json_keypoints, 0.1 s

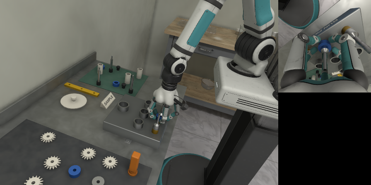R 350 208 80, 0 0 -100, 100 -2 0, 46, tips 0 -32 146, 29 -9 146, 18 25 146, -18 26 147, -30 -10 147. Base. Camera 329 923 638, 15 -82 -54, -95 -27 15
{"arm": {"points": [349.8, 208.1, 199.8, 317.1, 208.8, 79.7, 383.5, 207.6, 80.0], "thumb": [0.0, -31.6, 146.4], "index": [29.3, -9.3, 146.4], "middle": [18.2, 24.7, 146.5], "ring": [-18.3, 25.6, 146.7], "little": [-29.5, -9.9, 146.9]}, "base": [0.0, 0.0, 0.000]}

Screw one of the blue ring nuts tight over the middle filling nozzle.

{"arm": {"points": [350.1, 208.1, 199.8, 320.4, 194.0, 79.7, 380.3, 222.6, 79.9], "index": [29.1, -9.4, 146.2], "middle": [18.3, 25.0, 146.6], "ring": [-18.0, 25.2, 147.0], "little": [-29.4, -9.8, 146.9]}}
